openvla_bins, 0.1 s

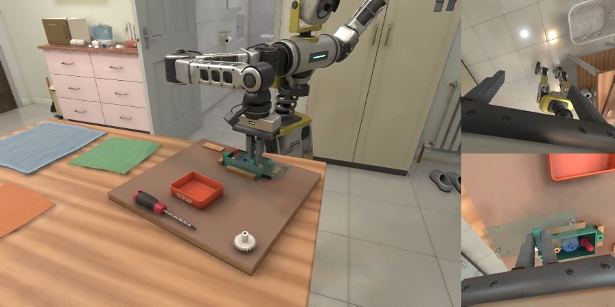R 63 11 749, 1 88 48, -83 -26 49, 12. L 703 -480 943, 1 88 47, -76 31 -57, 110. Base. Camera 1400, 0 -88 -47

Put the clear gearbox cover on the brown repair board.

130 134 121 128 128 128 0 128 128 128 128 128 128 255 128 128 128
